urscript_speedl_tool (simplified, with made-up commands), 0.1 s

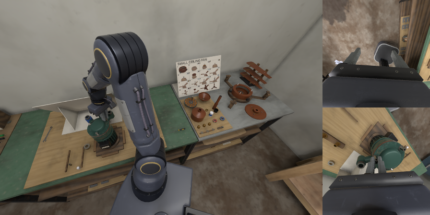R -311 552 365, -13 98 -13, -42 -17 -89, 9. L -544 468 -355, 1 100 1, -3 -1 100, 92. Base. Head -76 52. Camera 793, 0 78 62, 100 0 0

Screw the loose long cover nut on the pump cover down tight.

right: speedl(in_tool([0.000, 0.000, 0.000, 0.00, 0.00, 0.00]), a=5)
right: rq_move(199)
left: speedl(in_tool([0.000, 0.000, 0.000, 0.00, 0.00, 0.00]), a=5)
left: rq_move(41)
set_base([0.000, 0.000, 0.00])
set_head([0.00, 0.00])
